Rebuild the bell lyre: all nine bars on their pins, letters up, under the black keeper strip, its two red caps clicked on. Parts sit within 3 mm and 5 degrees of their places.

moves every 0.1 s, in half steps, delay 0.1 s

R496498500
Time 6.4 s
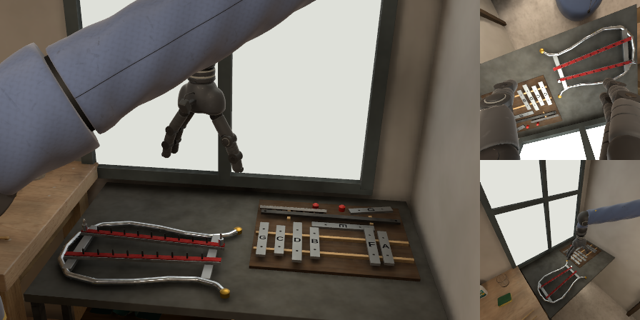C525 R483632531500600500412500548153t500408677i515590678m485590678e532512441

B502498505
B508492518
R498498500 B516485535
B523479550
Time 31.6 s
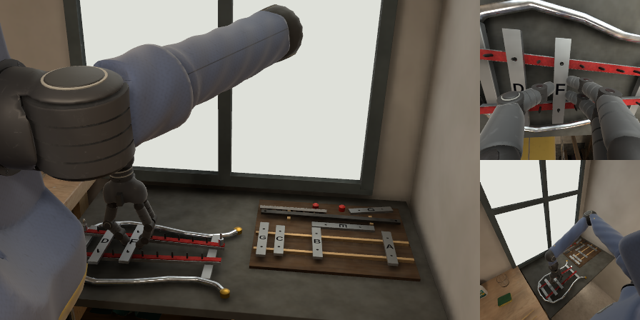C525 R435700550509600499599491489019t500479676i515520678m485520678e521563538

R498498498
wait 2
Rt500510496i500492497m500492497
Rt500501500i500499500m500499500
Rt500499500i500501500m500501500
Rt500498500i500503500m500503500
Rt500497500i500504500m500504500
hold
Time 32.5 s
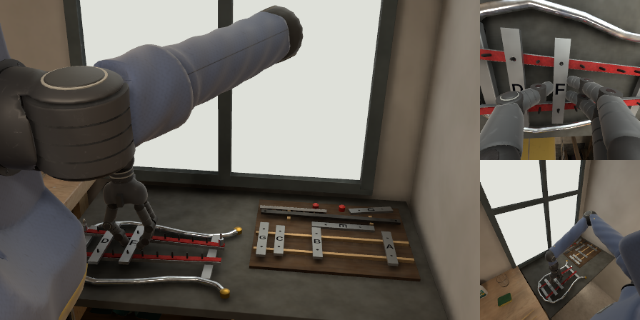C525 R435701549509600499599491489024t500476677i515522678m485522678e521563538

Ri500502500m500502500
R498498498
R498488498t500499500
R500468498502502500500
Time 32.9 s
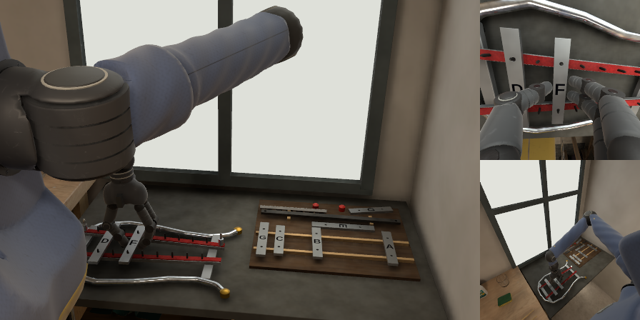C525 R436701549509600499599491489029t500474677i515525678m485525678e521563538

R514448501502516500500
R536438504504540502500e552462462
R556446506504562502500
R570468507506574502500
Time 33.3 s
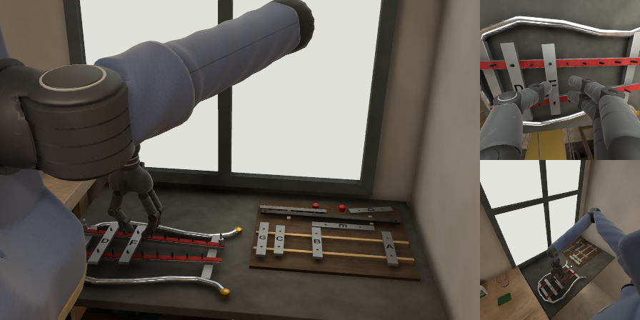C525 R441691550508600500595492470029t500473677i515525678m485525678e526557534

R576488509506580500500
R576496511506582500500e571510441
R576498511504582500500e567508441
R574496509504582500500e563510441
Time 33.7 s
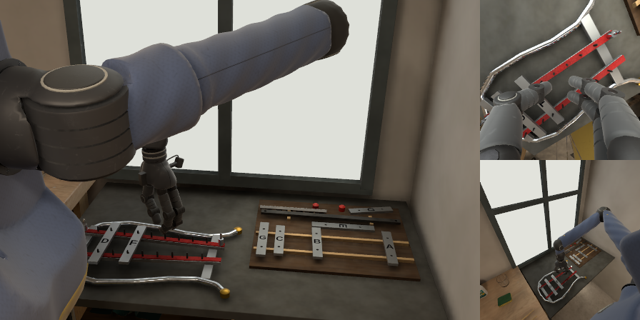C525 R457688553506600499562496422029t500473677i515525678m485525678e541557522

R574496509506582500500e559512441
R576498507506582500500e557514438
R576498509504582500500e555514438
R576498509504582502500e549516438
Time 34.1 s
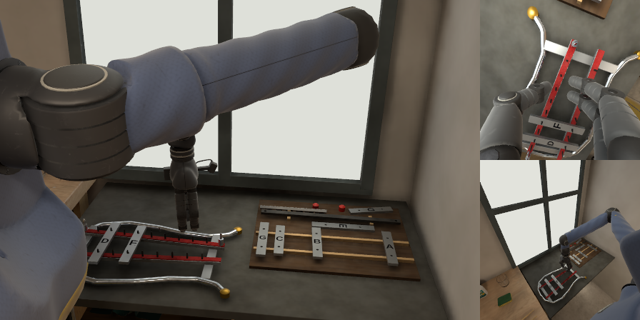C525 R473688555505600499507499400029t500473677i515525678m485525678e554559510

R576496509504584502500e547512438
R576496509504582500500e543512442
R576496509504582500500e539512444
R574498509504582500500e536516446
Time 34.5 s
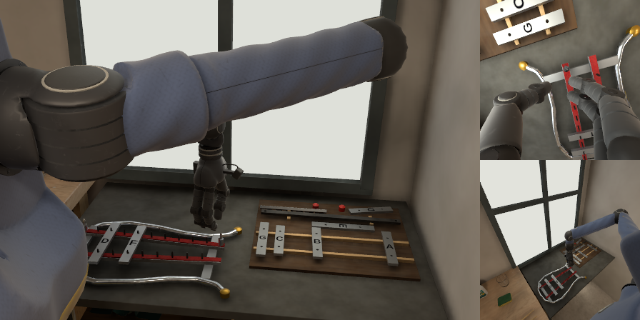C525 R490688557503600499449501414029t500473677i515525678m485525678e563561497

R576496509502582502500e532512447
R576498509502582502500e532512445
R576500509502582502500e526512451
R574498509502582500500
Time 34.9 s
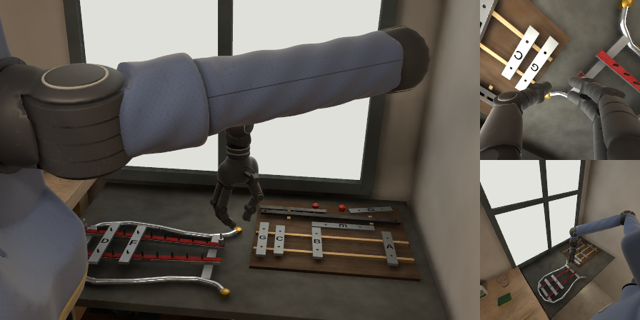C525 R506689559501600500409501459029t500473677i515525678m485525678e571563486

R564508509502572500500
R554528504502560500500
R536536504500540500500
R518534501500520500500
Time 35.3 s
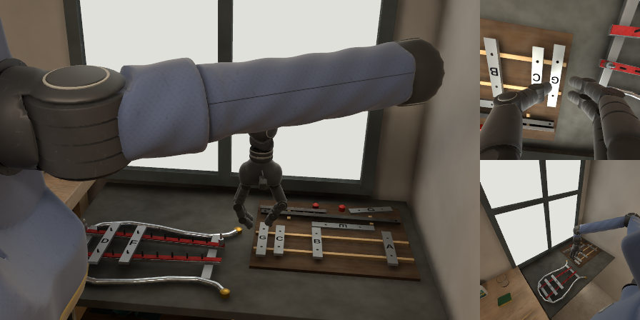C525 R519692561500600500400500507029t500473677i515525678m485525678e575566478

R502522500
R498508498
hold
hold
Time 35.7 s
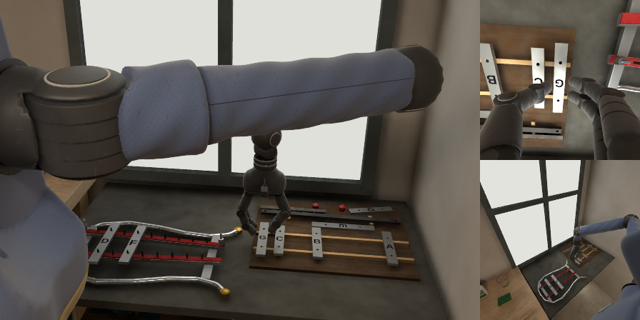C525 R521697561500600500401500512029t500473677i515525678m485525678e575569478

hold
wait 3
R496496498
hold
hold
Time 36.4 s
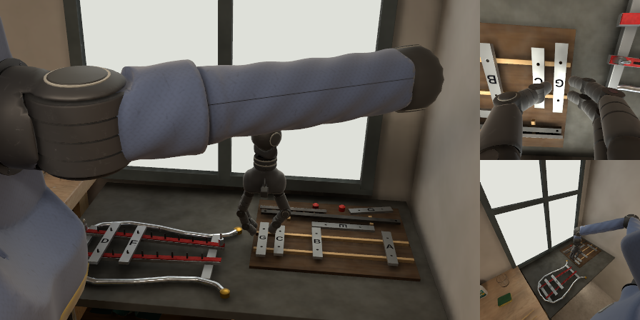C525 R520697561500600500401500511029t500473677i515525678m485525678e575569478

hold
R498510500500502506500
R500522502499502512500
R502526500502500510500
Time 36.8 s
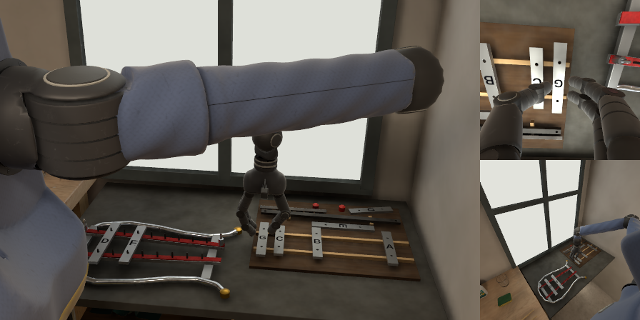C525 R520699561497600500401497512029t500473677i515525678m485525678e575570478

R500522500502500506500e502510496
R496518498
R496514500
R498508496
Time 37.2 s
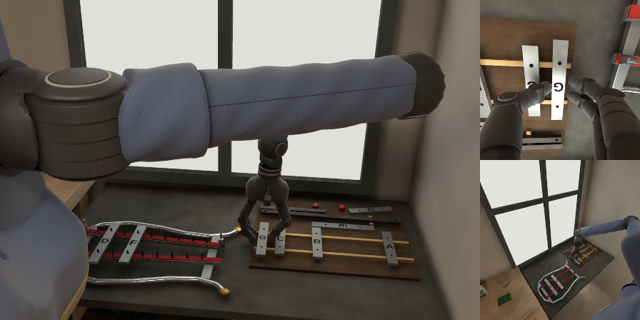C525 R520704562493600500401493512029t500474677i515525678m485525678e575572477

hold
R498498498
hold
Rt500505500i500496500m500496500
Rt500506500i500495500m500495500
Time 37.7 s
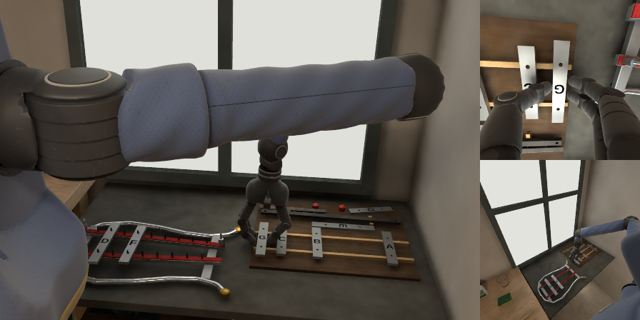C525 R520705562493600500401493512029t500474677i515525678m485525678e575573477

Ri500495500m500495500
Rt500501500i500495500m500499500
Rt500509497i500494498m500494498
Rt500517493i500488495m500488495
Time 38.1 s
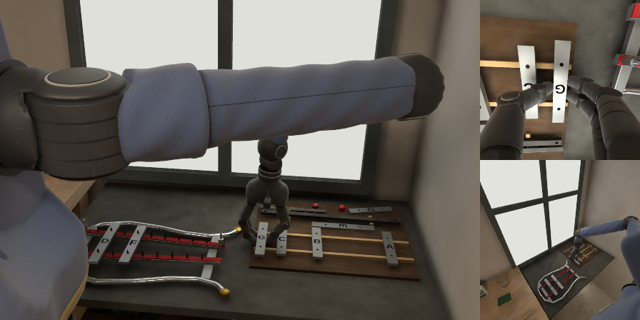C525 R520705562493600500401493512023t500477677i515522679m485522679e575573477

R498494498t500522490i500485494m500484494
R496476498t500520491
R492456498t500521491i500485494m500484494
R470436493500500502500t500521491i500484494m500483494
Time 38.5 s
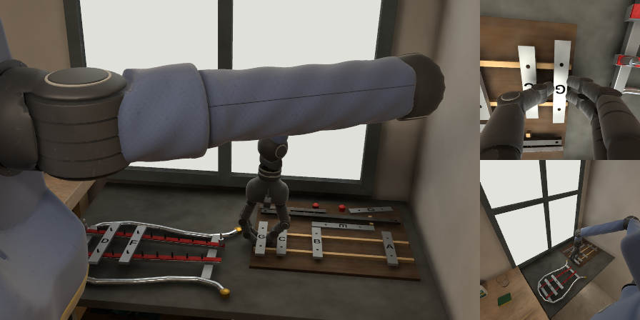C525 R520703562493600500401493512019t500479676i515521678m485521678e576572476

R445428488500500504500i500483494
R417444484500500506500e495480512
R397468481500500506500
R383486479500498506500
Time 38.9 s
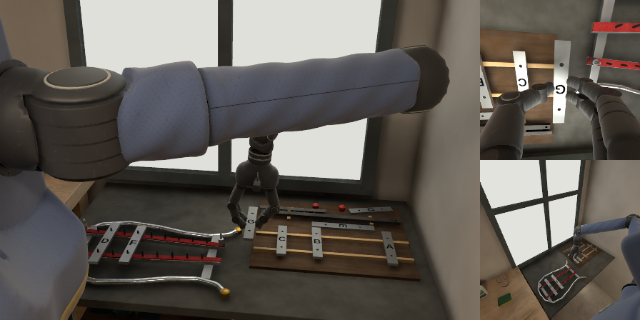C525 R510691560491600501401491512019t500479676i515520678m485521678e576568476

R383496477502498508500
R383498477502500508500e482512537
R385498475502500508500e480508541
R385496477502500508500e476510545
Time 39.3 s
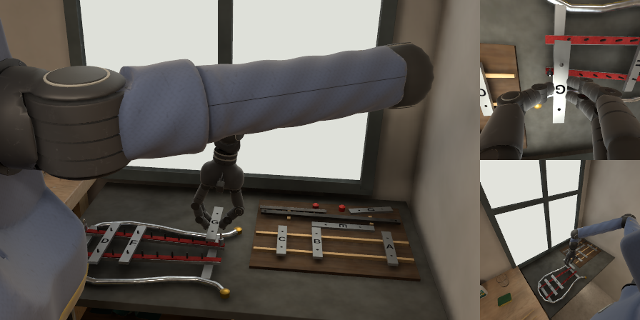C525 R486690555486599501402486512019t500479676i515520678m485521678e572569484

R385498477500500508500e472516547
R385498477500500508500e468518553
R391502479502500508500e466520551
R407510482502500508500e470524541
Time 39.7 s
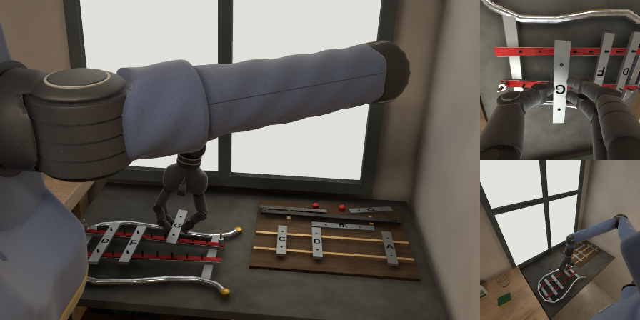C525 R462690551482598502402482512019t500479676i515520678m485521678e565572496

R427520485e477526533
R454526490500500504500e485524519
R478526493
R494514496
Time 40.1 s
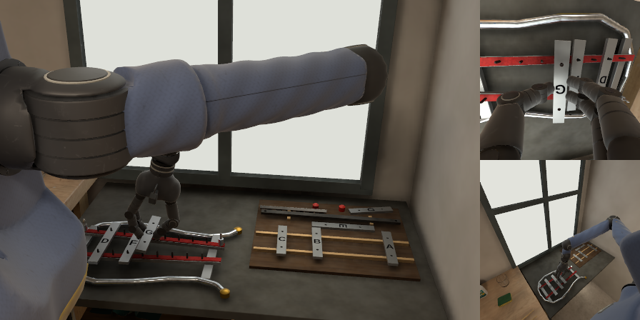C525 R446694548478598502403478511019t500479676i515520678m485521678e558576505

R498504498
hold
hold
hold
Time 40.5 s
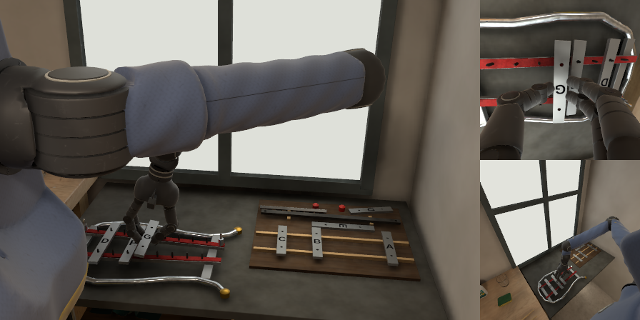C525 R445696548478597502403477511019t500479676i515520678m485521678e558577505

R498500498
R498504498
R498506498
R498508498
R498508498
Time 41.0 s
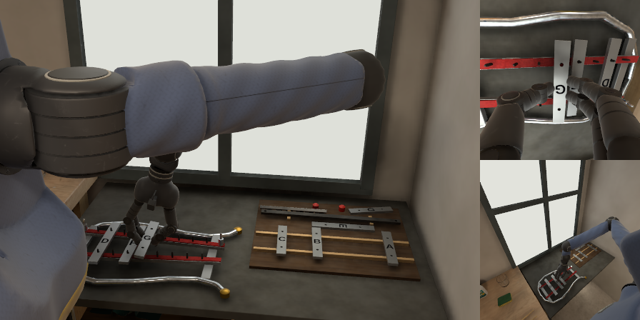C525 R445697548478597502403477512019t500479676i515520678m485521678e558578505

R498508498
R498506498
hold
hold
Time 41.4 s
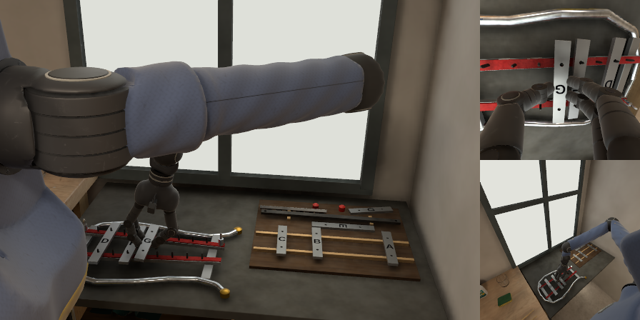C525 R445700548478597502403477512019t500479676i515521678m485521678e558580505

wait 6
R498498498t500511496i500491497m500491497
Rt500501500i500499500m500499500
Rt500498500i500501500m500501500
Rt500497500i500503500m500503500
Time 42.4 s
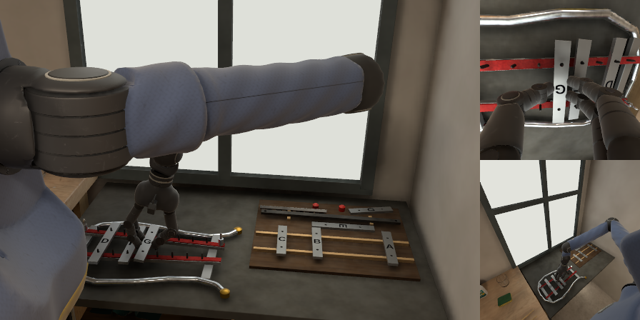C525 R445700548478597502403477512021t500478677i515521678m485521678e558580505

Ri500503500m500503500
Rt500498500
Ri500502500m500502500
Ri500502500m500502500
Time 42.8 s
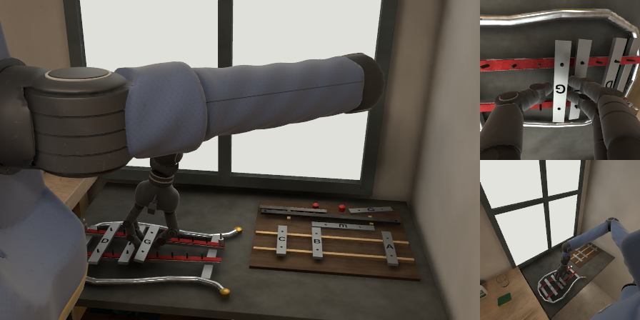C525 R446700547478597502403477512026t500475677i515523678m485524678e558580505

R498498498i500503500m500502500
R500498498m500502500
R504488498
R506468498
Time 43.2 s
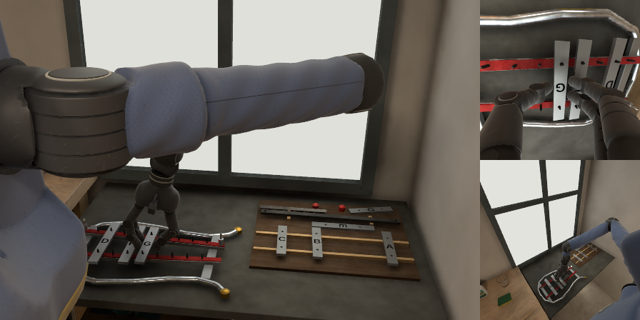C525 R446700547478597502403477511028t500475677i515525678m485525678e558580505

R522452499t500499500i500500501m500499500
R554444500500500498500i500499500e536460454
R586452502500500496500e547460434
R606470501498500496500e551474424
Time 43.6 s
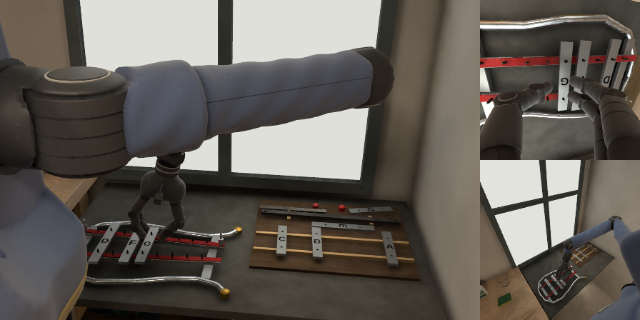C525 R450693548478597503403478512030t500474677i515526678m485526678e562574500

R614486501498500494500e548488422
R616498501498500494500e543492424
R618498503498500494500e539492426
R616496503500500494500e535494426
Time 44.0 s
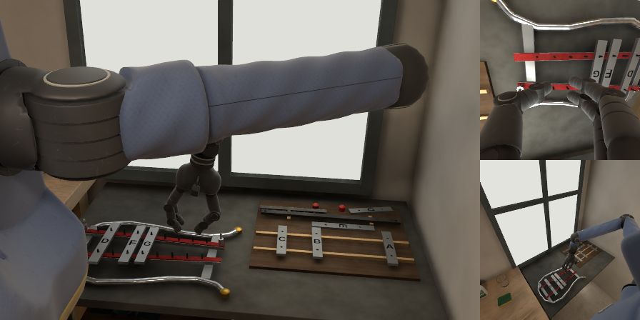C525 R476688548481598502403481512029t500474677i515525678m485525678e572570483

R618496503500500492500e531498431
R618498501500500492500e525494437
R616498501500500492500
R616498501
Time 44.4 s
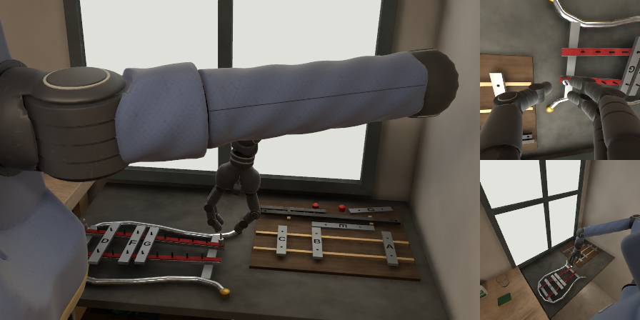C525 R501688549484599502402484511029t500474677i515525678m485525678e579569468

R616496503498500494500
R618496503498500492500
R616496503500500492500
R618496503500500492500e510492466
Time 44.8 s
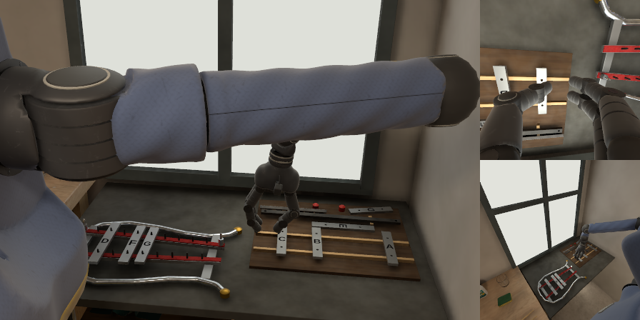C525 R526688550488599501401488511029t500474677i515525678m485525678e583569458

R618496503500500492500e507490474
R616494503500500492500
R616496501500500492500
R618496501498500492500
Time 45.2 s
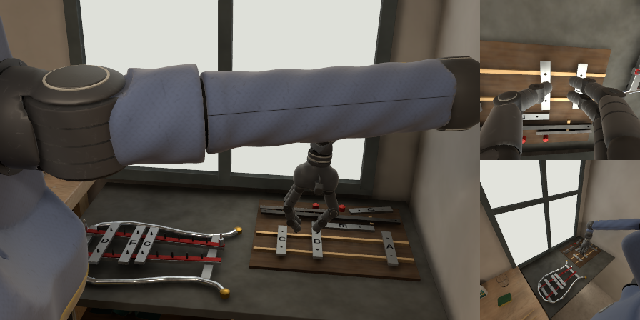C525 R552688551492600501401492511029t500474677i515525678m485525678e584567450

R618496503
R616496503500500492500e500496500
R614498501500500492500e500494504
R614498503500500492500e497496514
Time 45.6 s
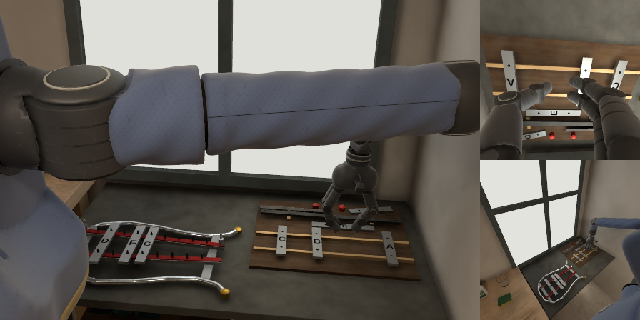C525 R577688551495600500401495511029t500474677i515525678m485525678e585568448

R602510503500500492500
R580524502
R552536500500500494500
R524534501
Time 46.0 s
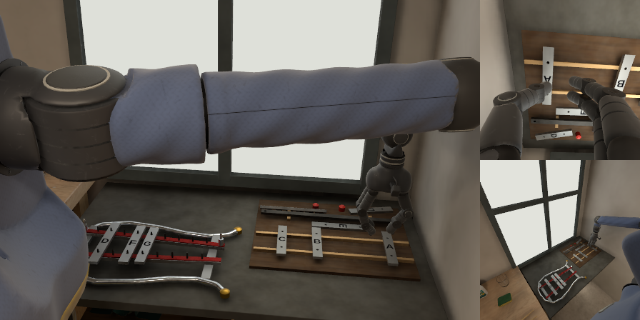C525 R599691552498600500401498511029t500474677i515525678m485525678e584568450

R504522500
R496508498
hold
hold
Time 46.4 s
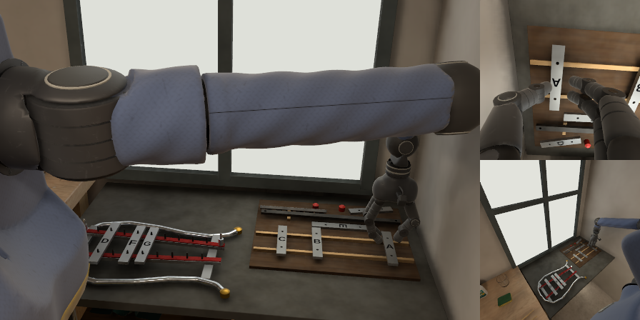C525 R603697552500600500401500511029t500474677i515525678m485525678e584570452

hold
R498498500
hold
hold
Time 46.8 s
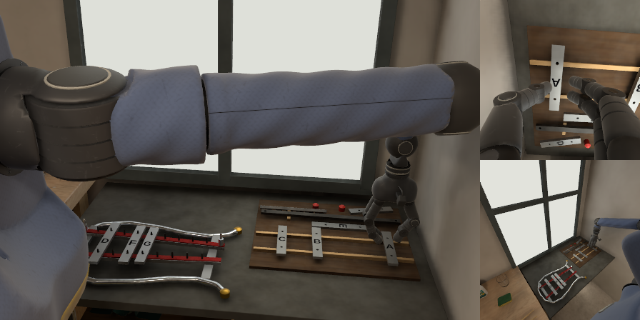C525 R603697552500600500401500511029t500474677i515525678m485525678e584570452

hold
hold
hold
R496494498
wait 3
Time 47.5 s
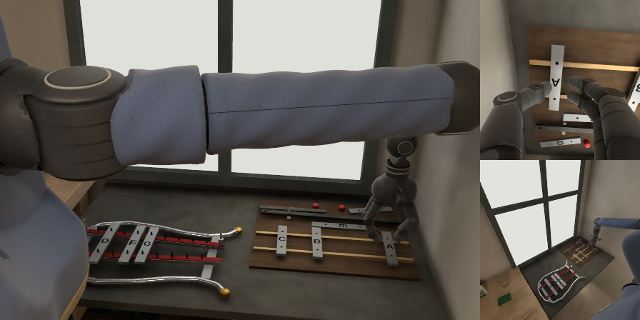C525 R603697552500600500401500511029t500474677i515525678m485525678e584570452

R506508498500502506500t500497500i500502500m500502500
R512520499499504512500
R512526499499504512500t500498500
R506522496502502508500
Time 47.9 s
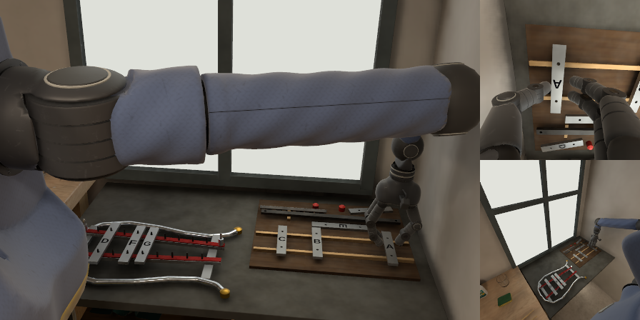C525 R604700552495600500401495513033t500471677i515527678m485526678e584571454

R502518498502500504500
R500514496
hold
hold
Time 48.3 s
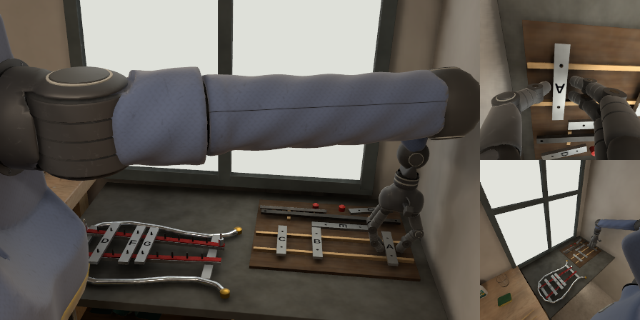C525 R605705552492600500401492513034t500471677i515527678m485527678e583573455

R496496500
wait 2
R498496498
Rt500505500i500492500m500492500
Ri500490500m500490500
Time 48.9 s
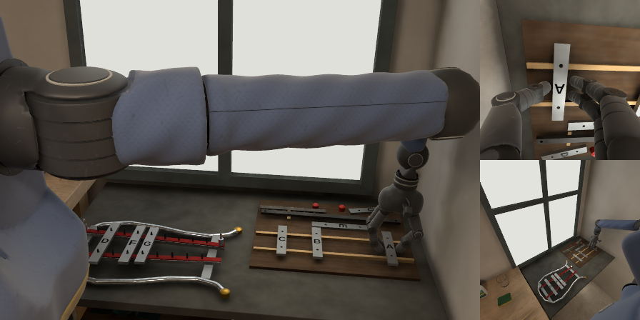C525 R605705552492600500401492513033t500471677i515527678m485527678e583573455

Rt500505500i500495500m500496500
Rt500505500i500495500m500495500
Rt500505498i500497499m500498499
Rt500513495i500490497m500490497
Rt500521491i500484494m500484494
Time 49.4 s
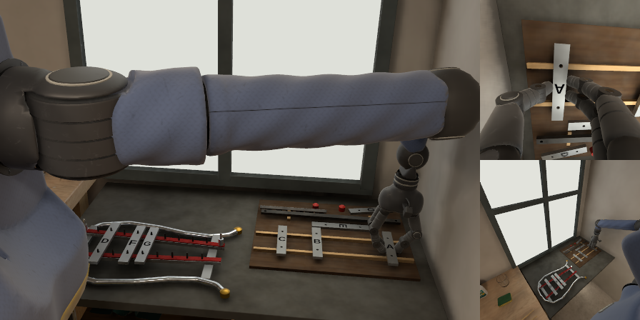C525 R605705552492600500401492513022t500476677i515520678m485520678e583573455

Rt500521491i500483493m500484493
R496484498t500522491i500482493m500483493
R496466498i500483493
R482444499m500483494
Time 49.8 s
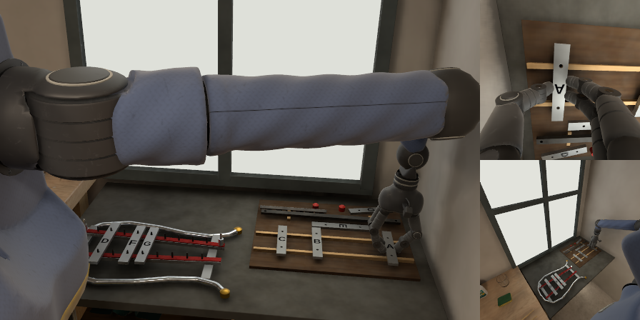C525 R605704552492600500401492513019t500478676i515519678m485519677e583573455

R458428496500500502500e505476486
R428434495
R402456496500500504500
R386478495
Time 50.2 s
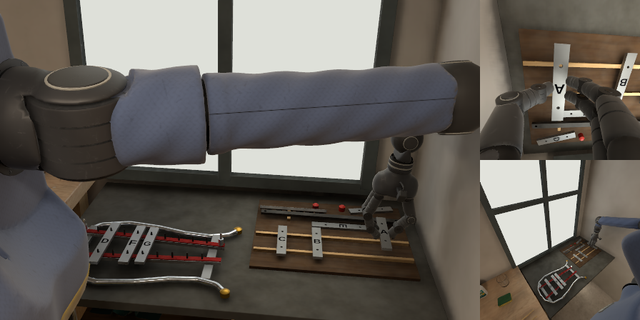C525 R600693552492600501401491513019t500478676i515519678m485519678e585568450

R382490495500500504500
R380496495500500506500
R378498495e500500508
R380498495500498506500e497500514
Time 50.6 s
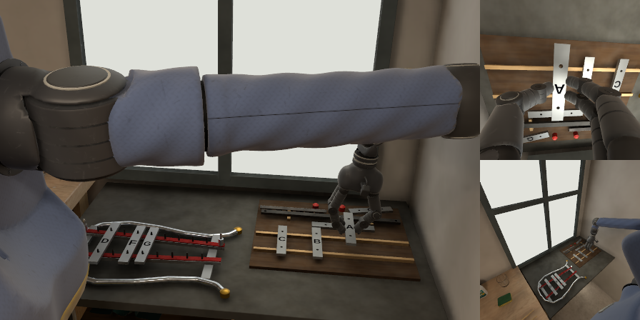C525 R573689551490599501401490513019t500478676i515519678m485519678e585569447

R380496495e497498518
R380498495500500506500
R378498495500500506500
R380498495502500506500
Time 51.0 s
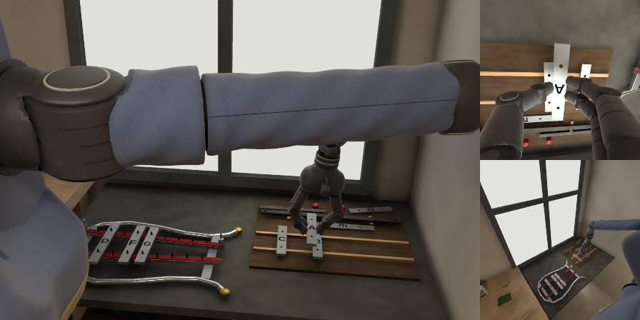C525 R549689550487599501402487513019t500478676i515519678m485519678e585568450

R382498495e493504530
R382496495500498506500e490498540
R382496497500498506500
R380498495
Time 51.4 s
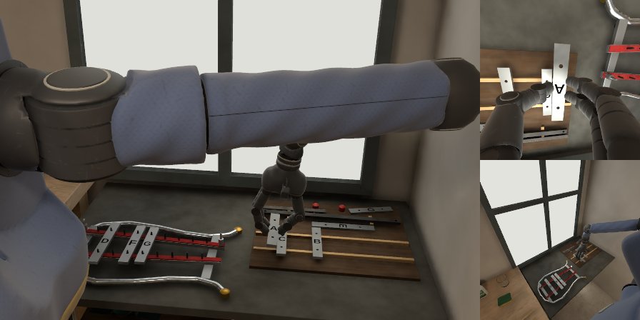C525 R524690549485599502402484512019t500478676i515519678m485519678e583569457

R382498493502500504500
R380496495502500506500e484504551
R380496495
R380496495500500504500
